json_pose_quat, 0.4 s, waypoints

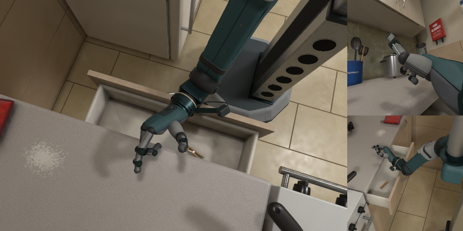R 272 638 934, -10 95 -31, 73 28 63, 0, tips 109 59 54, 21 87 126, 4 37 79. Camera 222 642 1445, 8 -23 -97, -95 -31 0
{"arm": {"position": [0.272, 0.638, 0.934], "rotation": [0.269, -0.295, -0.753, -0.523], "gripper": 0.000, "thumb": [0.109, 0.059, 0.054], "index": [0.021, 0.087, 0.126], "middle": [0.004, 0.037, 0.079]}}

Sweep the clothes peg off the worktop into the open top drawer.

{"arm": {"position": [0.271, 0.638, 0.935], "thumb": [0.111, 0.056, 0.052], "index": [0.021, 0.089, 0.126], "middle": [0.005, 0.038, 0.082]}}
